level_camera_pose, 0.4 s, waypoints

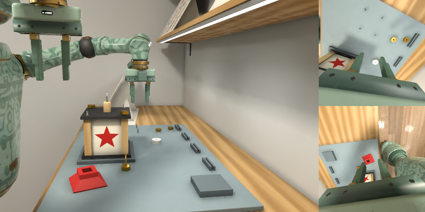R -201 31 478, 0 100 0, -96 0 -26, 35. L -74 158 980, 0 100 0, 95 0 30, 46. Base. Camera 322, 0 18 98, 100 -2 0
R450508370500600500404500474035 L481540495500600500595500530046 B500500500

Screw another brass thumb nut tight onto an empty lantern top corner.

L488548502501600500562500578046
